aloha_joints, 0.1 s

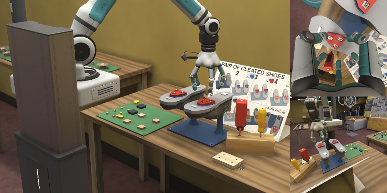R joints 28 28 105 0 47 -7, 522 -247 258, 0 0 -100, 93 -37 0, 84, tips 0 -56 147, 45 -15 147, 28 38 147, -27 38 147, -45 -14 147. Torso joints 763. Base. Camera -800 -1197 809, 66 66 -35, 70 -71 -2
[0.494, 0.487, 1.831, 0.004, 0.821, -0.119, 0.53, 0.000, -0.056, 0.147, 0.045, -0.015, 0.147, 0.028, 0.038, 0.147, -0.027, 0.038, 0.147, -0.045, -0.014, 0.147, 0.763, 0.000, 0.000, 0.000]

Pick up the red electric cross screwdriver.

[0.531, 0.532, 1.759, 0.002, 0.849, -0.028, 0.46, 0.000, -0.047, 0.147, 0.040, -0.013, 0.147, 0.025, 0.034, 0.147, -0.024, 0.034, 0.147, -0.040, -0.013, 0.147, 0.763, 0.000, 0.000, 0.000]
